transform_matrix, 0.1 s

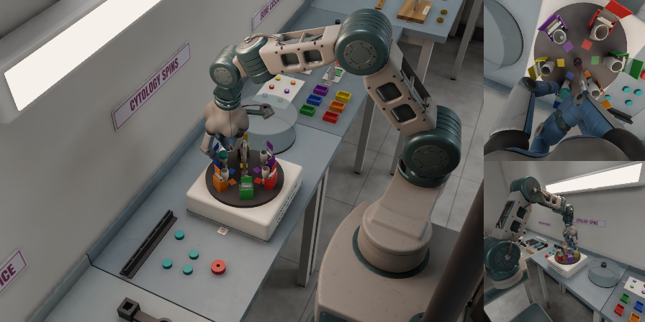R 510 -111 155, 11 -4 -99, 35 94 0, 36, tips 0 -27 157, -23 0 96, 0 27 158, 16 0 128. Base. Camera 25 736 1055, 33 -64 -69, -89 -45 -1
matrix: -0.932 0.346 0.113 0.510 0.343 0.938 -0.040 -0.111 -0.120 0.002 -0.993 0.155; gripper: 0.036; thumb: 0.000 -0.027 0.157; index: -0.023 0.000 0.096; middle: 0.000 0.027 0.158; ring: 0.016 0.000 0.128
base: 0.000 0.000 0.000

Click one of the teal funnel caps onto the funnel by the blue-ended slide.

matrix: -0.938 0.346 0.034 0.511 0.345 0.938 -0.010 -0.110 -0.035 0.002 -0.999 0.162; gripper: 0.037; thumb: 0.000 -0.028 0.157; index: -0.024 0.000 0.098; middle: 0.000 0.028 0.158; ring: 0.018 0.000 0.126
